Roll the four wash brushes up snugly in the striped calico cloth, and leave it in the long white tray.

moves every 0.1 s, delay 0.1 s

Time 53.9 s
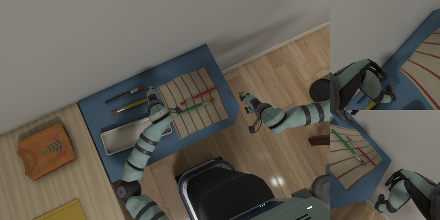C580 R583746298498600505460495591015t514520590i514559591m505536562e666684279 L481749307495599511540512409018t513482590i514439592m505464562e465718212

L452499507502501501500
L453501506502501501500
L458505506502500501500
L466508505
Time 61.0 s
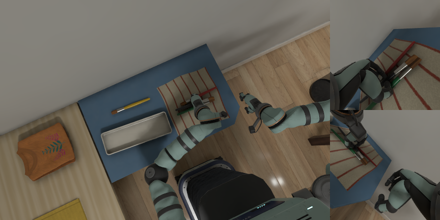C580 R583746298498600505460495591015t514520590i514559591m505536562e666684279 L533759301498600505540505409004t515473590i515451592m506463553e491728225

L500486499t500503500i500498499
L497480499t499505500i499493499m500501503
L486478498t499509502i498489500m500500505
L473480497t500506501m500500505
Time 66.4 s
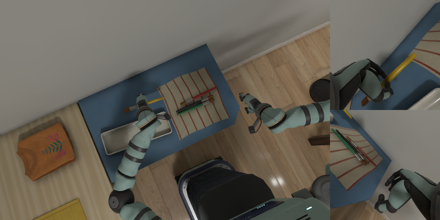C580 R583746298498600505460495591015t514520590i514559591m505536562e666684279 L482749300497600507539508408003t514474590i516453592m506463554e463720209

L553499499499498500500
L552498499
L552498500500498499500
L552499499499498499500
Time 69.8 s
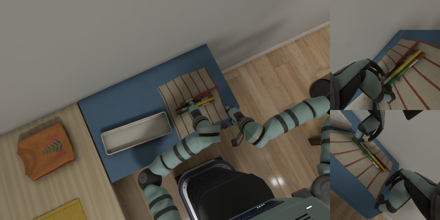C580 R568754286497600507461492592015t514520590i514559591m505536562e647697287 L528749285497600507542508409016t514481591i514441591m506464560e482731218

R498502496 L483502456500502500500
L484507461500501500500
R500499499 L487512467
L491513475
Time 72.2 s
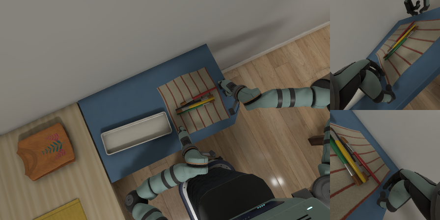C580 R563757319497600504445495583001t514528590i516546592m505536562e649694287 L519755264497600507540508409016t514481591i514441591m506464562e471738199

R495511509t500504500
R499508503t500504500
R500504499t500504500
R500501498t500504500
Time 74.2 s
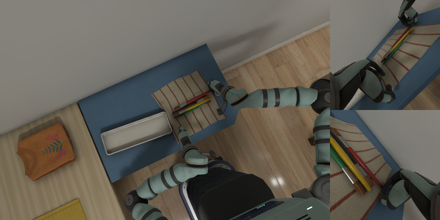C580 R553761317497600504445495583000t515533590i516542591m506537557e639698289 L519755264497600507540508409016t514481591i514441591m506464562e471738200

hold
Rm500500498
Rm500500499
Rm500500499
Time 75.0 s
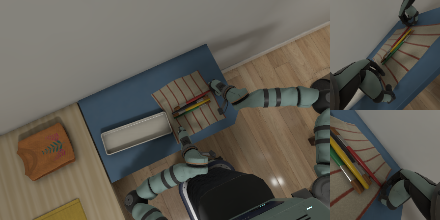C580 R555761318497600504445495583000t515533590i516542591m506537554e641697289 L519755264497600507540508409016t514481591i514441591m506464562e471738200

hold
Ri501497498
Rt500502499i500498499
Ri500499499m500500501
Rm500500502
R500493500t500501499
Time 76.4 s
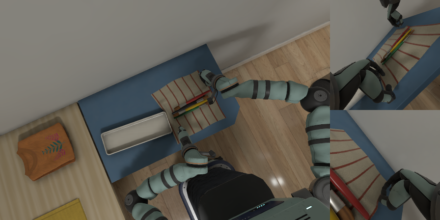C580 R541757328497600504445495583000t514533590i516542591m506537557e625697290 L519755264497600507540508409016t514481591i514441591m506464562e471738200

R498513501
R502509501
R506503505500502500500
R509500510500503500500t501502499i501497499
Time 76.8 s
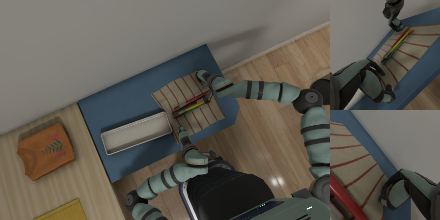C580 R540762330497600504445495583000t514533590i516542591m506537557e625700290 L519755263497600507540508409016t514481591i514441591m506464562e471738200

R510500511500503500500t501504498i501496498m500500499
R510500510500503500500t501504499
R509500509500503500500i500496498m500500498
R508500507501503500500
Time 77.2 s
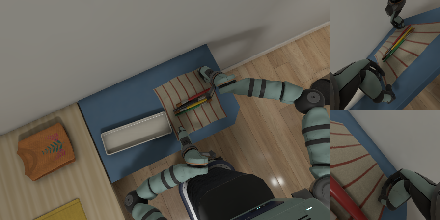C580 R544762335497600504449495586000t515533590i517541591m506537556e626700290 L519755263497600507540508409016t514481591i514441591m506464562e471738199

R505500504
R502500501500500500500
hold
hold
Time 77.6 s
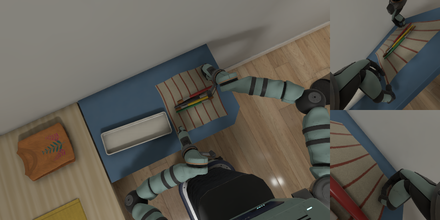C580 R545762336497600505451495587000t515533590i516541591m506537555e627700290 L519755263497600507540508409016t514481591i514441591m506464562e471738199

R503493500
R506486499
R512486492500498500500
R519490484500496500500
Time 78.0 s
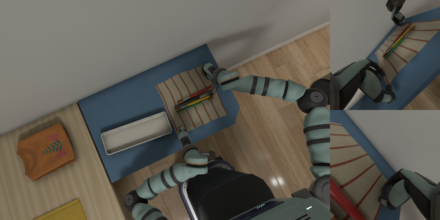C580 R547759336497600505450495587000t515533590i516541591m506537555e630697290 L519755264497600507540508409016t514481591i514441591m506464562e471738200

R523494479500495500500
R522497478500494500500i501497498e526493497
R518501482500495500500
R513504487499497500500
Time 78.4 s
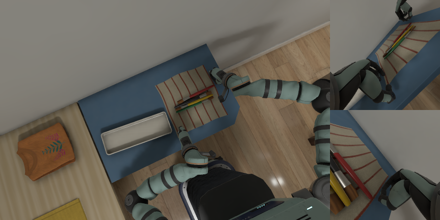C580 R556757328497600505444494582000t515533590i517541591m506537555e642695289 L519755263497600507540508409016t514481591i514441591m506464562e471738199

R507506492499498500500t500502499i499498499
R503507496i499498499m500500501
R500504498i500499499m500500502
R500501499
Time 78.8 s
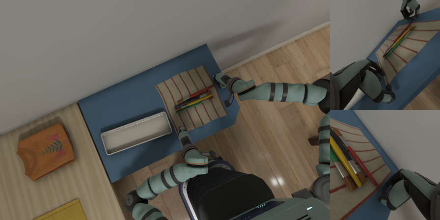C580 R559760325496600504442494581000t514533590i516542591m506537555e644696288 L519755264497600507540508409016t514481591i514441591m506464562e471738199

hold
hold
hold
R497498496500498500500
R494498494500496500500
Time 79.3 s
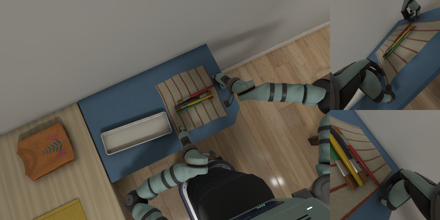C580 R559761325497600504442495581000t514533590i516542591m506537556e644696288 L519755264497600507540508409016t514481591i514441591m506464562e471738199

R493498494500496500500
R494498495500497500500
R494498495500498500500m500500501
R495498496
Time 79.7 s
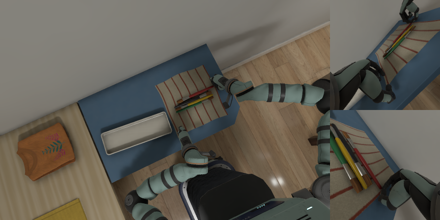C580 R556761323496600504437495578000t514533590i516542591m506537557e642696288 L519755264497600507540508409016t514481591i514441591m506464562e471738199

R497498497501499500500t500501499i500499499
R498499498
Rt501501499
hold
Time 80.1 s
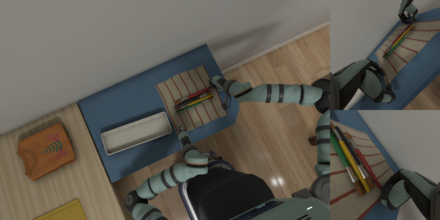C580 R555761322496600505436494577000t514533590i516542591m506537557e642697289 L519755264497600507540508409016t514481591i514441591m506464562e471738199

hold
R497498498
R494498497
R493498496
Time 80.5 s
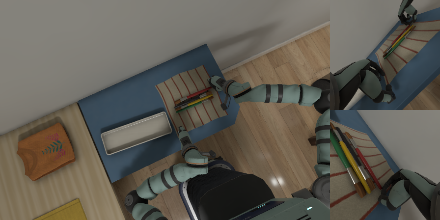C580 R553761322496600504436494577000t515533590i516542591m506537557e641697289 L519755264497600507540508409016t514481591i514441591m506464562e471738199

R494498496
Rt500502499
hold
hold
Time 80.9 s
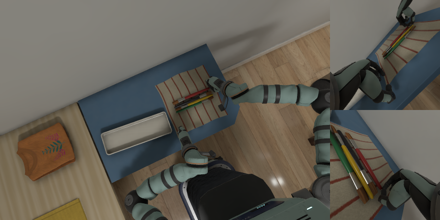C580 R552761321496600504436494577000t514533590i516542591m506537557e639697289 L519755264497600507540508409016t514481591i514441591m506464562e471738199

R505493500t500501500i501500500
R509487500t500494502i499507501m499500502
R510482492500502500500t500488501i498515501m499499504
R510480482500505500500t500487500i498516500m500500504
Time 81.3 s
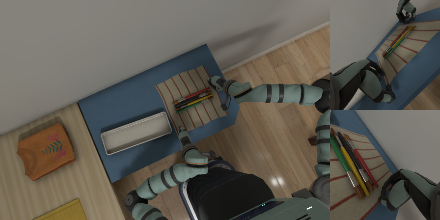C580 R555756320496600505437494578002t514528591i516549592m505537559e643695289 L519755264497600507540508409016t514481591i514441591m506464562e471738199

R511486469500509500500i498511500m500500503
R512494458501512501500e505498499
R513499454501513501500t500499500i500501500 L499499501
R513500454501513500500 L497498503
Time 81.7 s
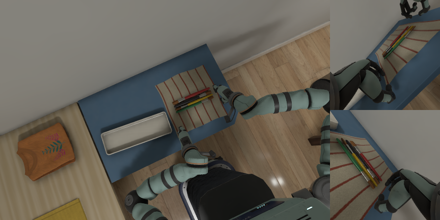C580 R560753304496600507451492587016t514519590i514560592m505537562e646693288 L519756264497600507540508409016t514481591i514441591m506464562e471738200

R512502459500510500500 L497498504
R511503466500505500500 L497498504
R509503475 L498498503
R506503484499501499500
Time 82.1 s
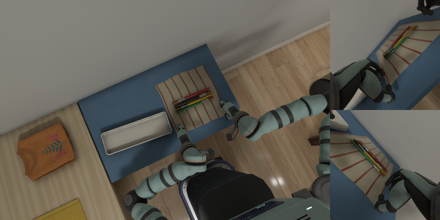C580 R565754290496600508459491591016t514520590i514560592m505537562e646696288 L518755266497600507540508409016t514481591i514441591m506464562e470737200

R503502491 L500499500
R501500496 L499499500
hold
hold
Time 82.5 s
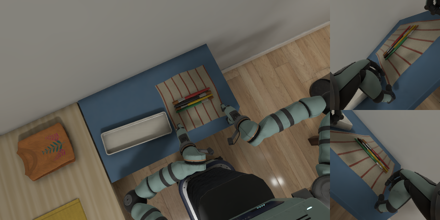C580 R565755288497600507460492591016t514520590i514560592m505537562e645697288 L517755266497600507540508409016t514481591i514441591m506464562e470737200

hold
R499507499t500505500i500495500 L500507502t500495500i500504500
R497515500e495509500 L499515504
R497516501i500495500e495509500 L499516503i500504501
R499513500i500495500 L500513500t501498500i501504501
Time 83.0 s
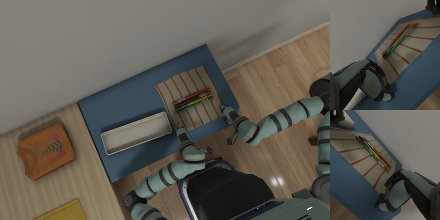C580 R564760288497600507460492591010t514523590i514556592m505537562e644700288 L517760268497600507540508409010t514477591i514444591m506464562e470738199

R500507499i500495500 Lt501498500i501505500
Rt501501501i501495500 Li501505500
Rt501502501i501495500 L500502500t500498501i500505500
Rt501502501i501495500 L500502500i500505500
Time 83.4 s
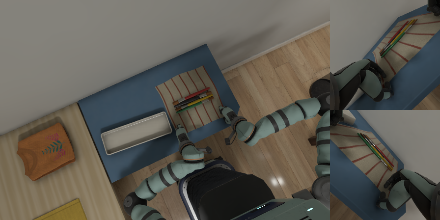C580 R564762288497600507460492591005t514526589i515550591m505537562e644701287 L517762267497600507540508409005t514474590i515450592m506464562e470738198

Rt500503501i500496500 Lt500498501i500505500
Ri500496500 Lt500498501i500505500
Rt500503501i500496500 Lt500497501i500504500
Rt500503501 Lt500497501i500504500
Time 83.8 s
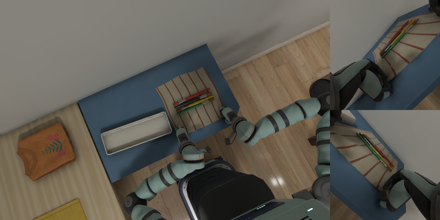C580 R564762288497600507460492591000t514529589i516545591m505537562e644701287 L517762267497600507540508409000t514471590i516456591m506464562e470738198

Rt500503501i500497500 Lt500497501i500503500
Rt500503501i500497500 Lt501496501i501504500
Rt501504501i500501501 Li500500501
R500501500t501501500i500499500 L500501500t500499499i500502499
R500497501t501504498i501495498m500500498 L500498501t501495498i501505497m500500499
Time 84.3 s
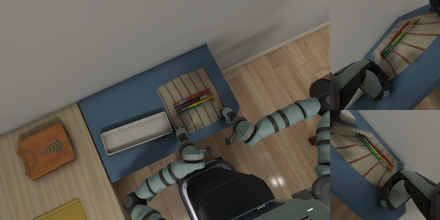C580 R564762288497600507460492591000t514531590i516544591m505537562e644701288 L517762267497600507540508409000t514469591i516458592m506464562e470738198

R499492502t502507496i502492495m500500497 L499492502t502492496i502508495m500500497e499495505
R498486502t502509495i502491494 L499486503t501490495i501509494e499493507
R499482502m500500497 L499482503i501509494m500500497e500493507
R499480504 L498481503m500500497e500492508
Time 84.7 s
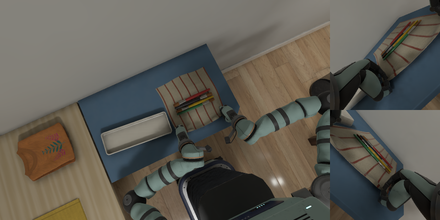C580 R564758290497600507460493591000t514532590i516543591m505537559e644698288 L516759269497600507540508409000t514469590i516458591m506464559e470736201

R498481506m500500497 L498482504
R498489504 L498488504m500500497
Rm500500497
R500498499 Lm500500498
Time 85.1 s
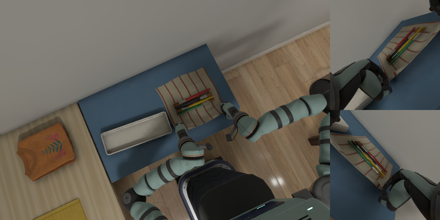C580 R563753292497600507460492591000t514532589i516543591m505537556e644694288 L516753271497600507540508409000t514469590i516458591m506463556e470734203

Rm500500498 Lm500499498
Rm500501498
hold
R498496503 L498496503
